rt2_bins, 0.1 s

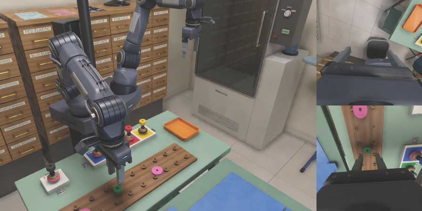R 543 -458 77, 1 0 -100, -97 26 -1, 37. L 443 212 260, 0 0 -100, 0 -100 0, 110. Base. Camera 928 -832 624, -46 73 -50, 84 54 1

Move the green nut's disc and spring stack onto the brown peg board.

0 117 139 132 128 128 128 172 128 128 128 128 128 128 0 128 128 128
